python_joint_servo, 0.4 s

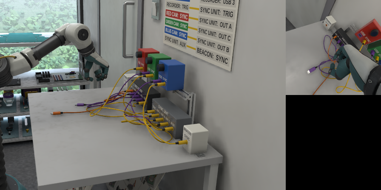R joints 23 51 102 54 -87 5, 493 -448 106, -13 2 -99, 99 10 -13, 7, tips 18 31 106, 18 63 108, 6 43 74, -10 40 66, -22 39 60. Torso joints 292. Base. Camera -37 -1670 494, 50 81 -31, 85 -52 3
arm.servo_j([0.407, 0.896, 1.786, 0.946, -1.512, 0.093])
arm.gripper.move(0.007)
arm.move_thumb(0.018, 0.031, 0.106)
arm.move_index(0.018, 0.063, 0.108)
arm.move_middle(0.006, 0.043, 0.074)
arm.move_ring(-0.010, 0.040, 0.066)
arm.move_little(-0.022, 0.039, 0.060)
torso.move(0.292)
base.move(0.000, 0.000, 0.000)

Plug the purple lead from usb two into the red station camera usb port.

arm.servo_j([0.377, 0.929, 1.652, 1.306, -1.522, -0.509])
arm.move_index(0.018, 0.062, 0.107)
arm.move_ring(-0.010, 0.040, 0.065)
arm.move_little(-0.021, 0.039, 0.060)
